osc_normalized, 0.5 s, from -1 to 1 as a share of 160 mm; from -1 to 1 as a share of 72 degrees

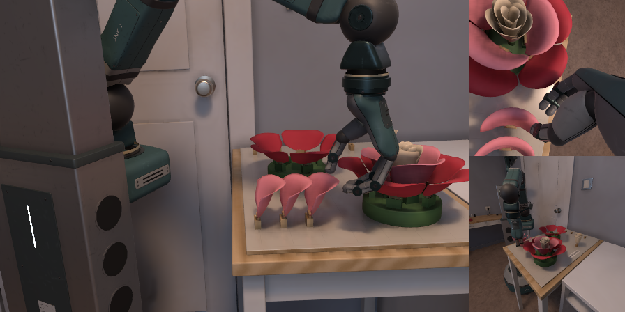R 30 -508 108, 3 60 -80, -4 -80 -60, 24, tips 15 27 124, 21 66 125, 4 66 125. Base. Camera -610 -664 329, 85 46 -27, 46 -88 -5

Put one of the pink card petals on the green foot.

[-0.002, 0.069, -0.098, 0.000, 0.000, 0.007, 0.70, 0.000, 0.039, 0.002, -0.004, -0.039, 0.000, 0.000, -0.031, -0.001, 0.000, 0.000, 0.000]
